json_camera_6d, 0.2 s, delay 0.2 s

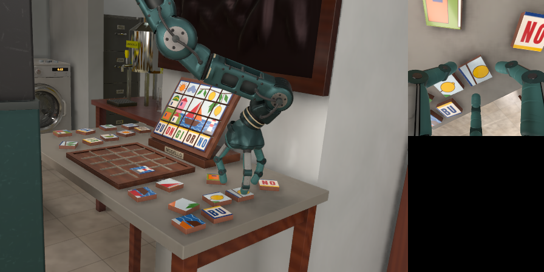R 93 115 1019, -6 97 24, 91 16 -39, 74, tips 0 -45 152, 39 23 153, -39 23 152. Base. Camera 1195, 6 -97 -24
{"arm": {"position": [0.093, 0.115, 1.019], "rotation": [0.414, -0.197, 0.889, 0.908, 0.158, -0.389], "gripper": 0.074, "thumb": [0.000, -0.045, 0.152], "index": [0.039, 0.023, 0.153], "middle": [-0.039, 0.023, 0.152]}, "base": [0.000, 0.000, 0.000]}

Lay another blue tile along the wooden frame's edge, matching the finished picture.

{"arm": {"position": [0.090, 0.138, 1.024], "rotation": [0.414, -0.196, 0.889, 0.908, 0.158, -0.388], "gripper": 0.062, "thumb": [0.000, -0.038, 0.152], "index": [0.032, 0.019, 0.152], "middle": [-0.033, 0.019, 0.152]}, "base": [0.000, 0.000, 0.000]}
